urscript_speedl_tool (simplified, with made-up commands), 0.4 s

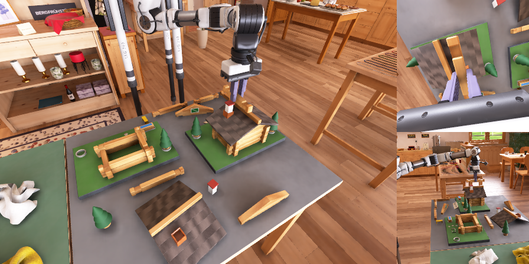R 126 340 547, 1 100 0, -90 0 -44, 17. Base. Camera 1372, 0 67 74, 100 0 0

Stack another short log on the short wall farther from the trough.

speedl(in_tool([-0.048, 0.220, 0.029, 0.00, -0.01, -0.04]), a=5)
rq_move(255)
set_base([0.000, 0.000, 0.000])
